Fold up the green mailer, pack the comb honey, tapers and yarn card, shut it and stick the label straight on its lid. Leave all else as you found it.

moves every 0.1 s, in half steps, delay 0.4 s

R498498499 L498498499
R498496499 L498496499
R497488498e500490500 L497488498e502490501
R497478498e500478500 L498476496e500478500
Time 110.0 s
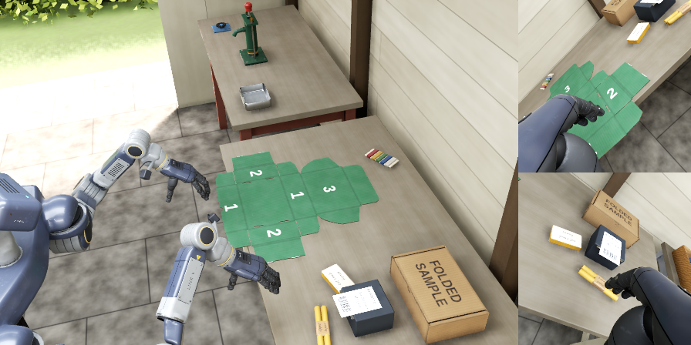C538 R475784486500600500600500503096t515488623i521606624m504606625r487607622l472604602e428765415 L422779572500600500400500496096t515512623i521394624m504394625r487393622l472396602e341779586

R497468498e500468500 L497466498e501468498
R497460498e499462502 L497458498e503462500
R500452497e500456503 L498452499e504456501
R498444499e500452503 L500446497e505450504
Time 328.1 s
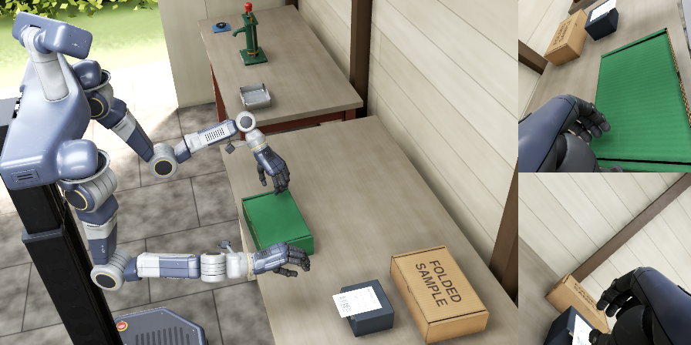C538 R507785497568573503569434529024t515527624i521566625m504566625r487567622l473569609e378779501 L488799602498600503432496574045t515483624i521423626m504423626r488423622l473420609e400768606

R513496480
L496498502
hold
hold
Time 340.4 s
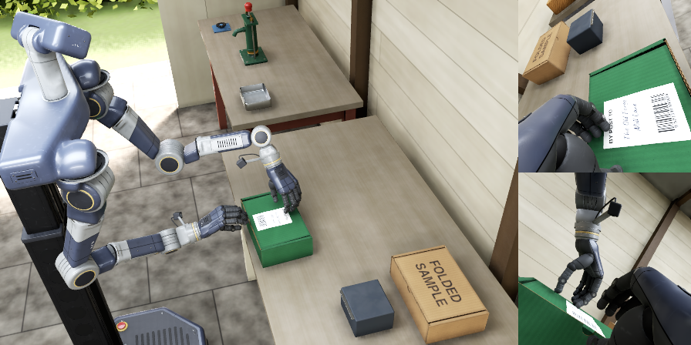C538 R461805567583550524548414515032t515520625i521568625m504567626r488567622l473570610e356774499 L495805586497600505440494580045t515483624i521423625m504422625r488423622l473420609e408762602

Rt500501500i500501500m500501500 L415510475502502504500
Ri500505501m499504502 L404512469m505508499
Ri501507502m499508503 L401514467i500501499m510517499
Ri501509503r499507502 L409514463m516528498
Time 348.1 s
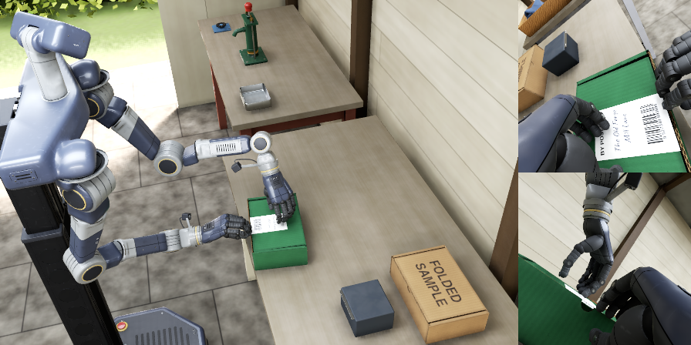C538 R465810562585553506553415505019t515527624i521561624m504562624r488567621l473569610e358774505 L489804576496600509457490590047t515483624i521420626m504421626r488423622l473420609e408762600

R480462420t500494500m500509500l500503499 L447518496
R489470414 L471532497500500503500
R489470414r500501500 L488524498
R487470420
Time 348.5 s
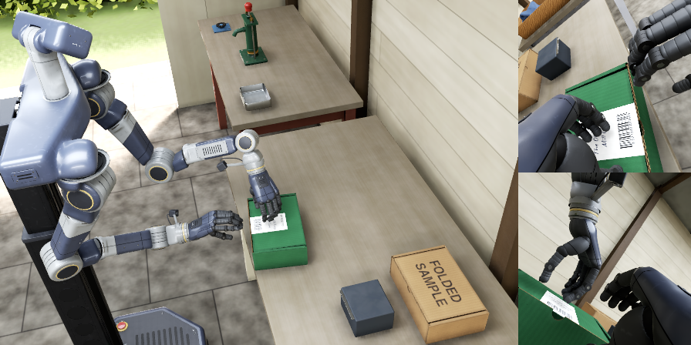C538 R456800554584553507553415505061t515508625i521585625m504583625r488585622l473589609e345769503 L476802575496599510457489590046t515483624i521422626m504421626r488423622l473420609e399768600

R492482450 Li501499500
hold
hold
R499500502 Lm501498500
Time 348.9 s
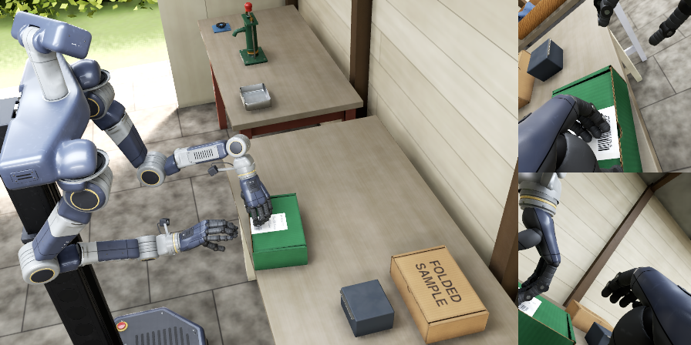C538 R453793536584553507553415505070t515504625i521589625m504589625r487590622l472591609e335761494 L471805574496599510457490590044t515483624i520424625m504424625r488423622l473420609e392772600

hold
hold
Lm500498501
hold
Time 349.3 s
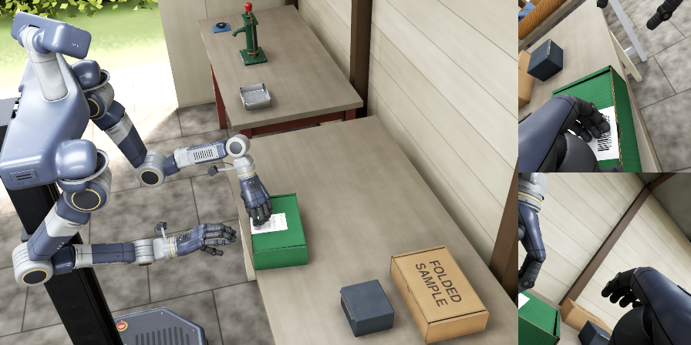C538 R453791532584553507553415505070t515504625i521589625m504589625r487590622l472591609e333759491 L471805574496599509457490590044t515483624i521424625m504424625r488423622l473420609e392772600

R499500502 Li500499501
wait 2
Li501498500
hold
L497506500m499498501
L497490500
L498470506502498501500t500505500i500494500m499493501r500495500l500496500
R497500500 L508458532498488499500t500513500i500487500m500486500r500487500l500491500
L517460562495478496500t500521500i499482500m500481499r500481500l500485497
L521464576494472495500t501521500i499481500m501478499r500478500l500484495e508498506
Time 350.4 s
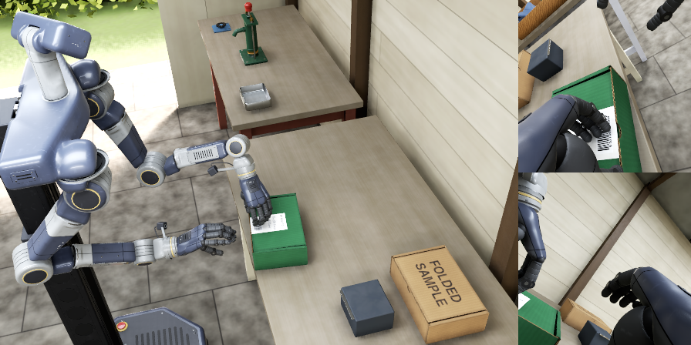C538 R453791532584553507553415505070t515504625i521589625m504589625r487590622l472591609e333759491 L471805574496599509457490590045t515483624i521423625m504423625r488423622l473420609e392772600

L523464577494470495500t500517498i499487499r500486500l499486494
L521464576495472496500i500493499r500492500l499490495
L521462576495472496500t500504499i500497499m500498500r500496500l499494497
L521464576494472495500
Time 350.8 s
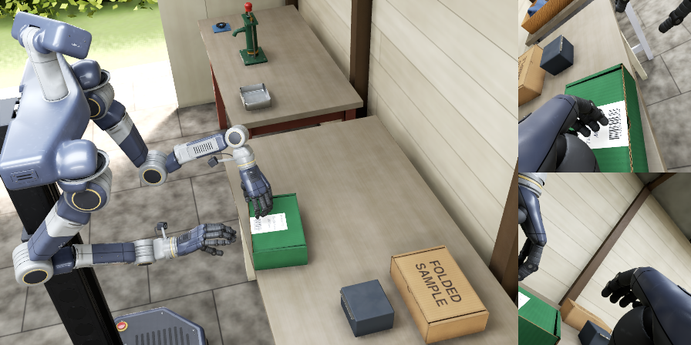C538 R453791532584553507553415505070t515504625i521589625m504589625r487590622l472591609e333759491 L473798581496600508450491586071t515495624i521410626m503409626r488410622l473410609e393771602

L519468572495474493500
L511480544498482496500
L502492514500494500500
hold
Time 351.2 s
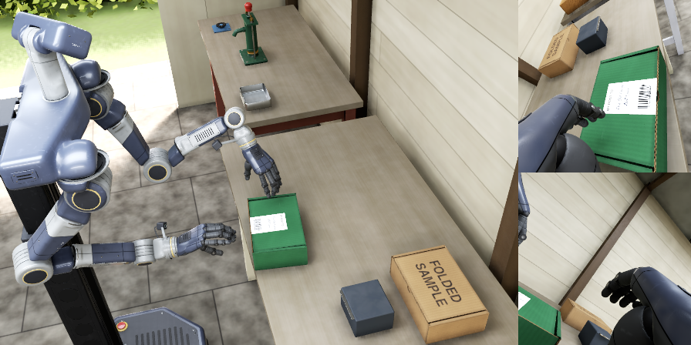C538 R453791532584553507553415505070t515504625i521589625m504589625r487590622l472591609e332759491 L478790597498600502432497573096t515512623i521397625m504394625r487394622l472396603e396770604

hold
hold
hold
L500500497
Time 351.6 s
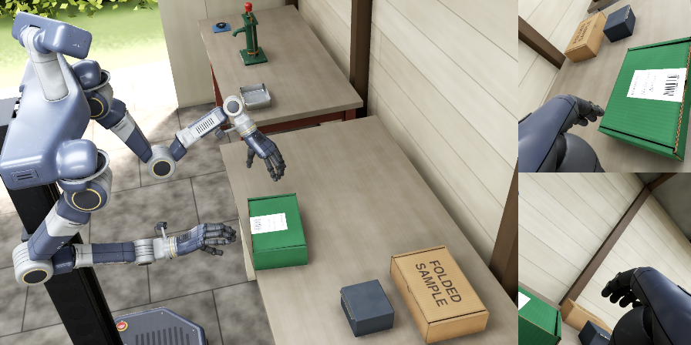C538 R453791532584553507553415505070t515504625i521589625m504589625r487590622l472591609e332759491 L480786607500600500423500564096t515512623i521395624m504394625r487393622l472395602e398769606

L498500496
hold
hold
hold
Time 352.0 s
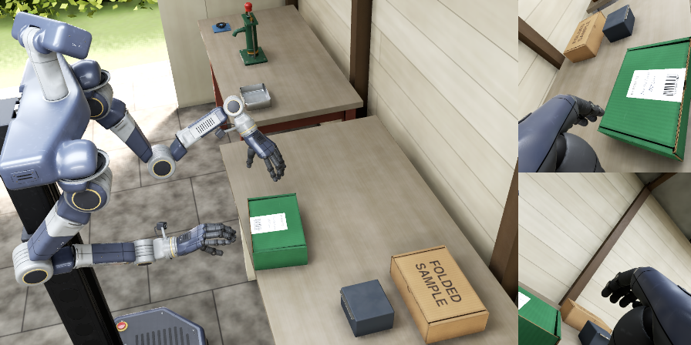C538 R453791532584553507553415505070t515504625i521589625m504589625r487590622l472591609e332759491 L481786607500600500423500564096t515512623i521395624m504394625r487393622l472395602e398769606

hold
hold
hold
hold
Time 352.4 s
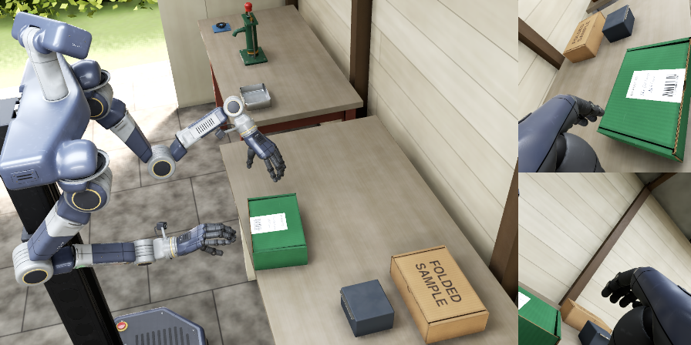C538 R453791532584553507553415505070t515504625i521589625m504589625r487590622l472591609e332759491 L481786607500600500423500564096t515512623i521395624m504394625r487393622l472395602e398769606

hold
hold
hold
hold
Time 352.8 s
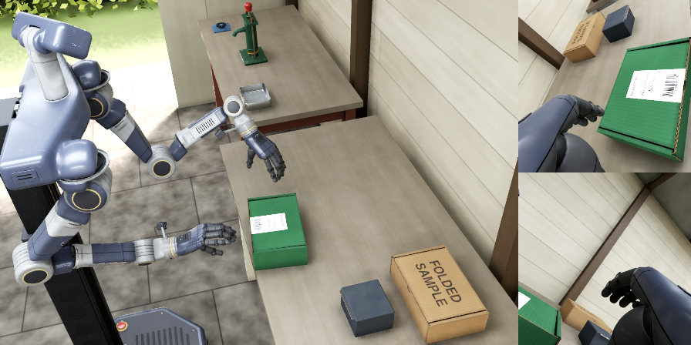C538 R453791532584553507553415505070t515504625i521589625m504589625r487590622l472591609e332759491 L481786607500600500423500564096t515512623i521395624m504394625r487393622l472395602e398769606

hold
hold
hold
hold
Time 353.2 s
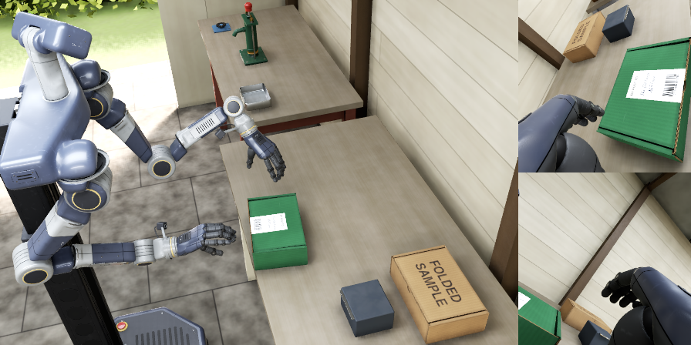C538 R453791532584553507553415505070t515504625i521589625m504589625r487590622l472591609e332759491 L481786607500600500423500564096t515512623i521395624m504394625r487393622l472395602e398769606

done
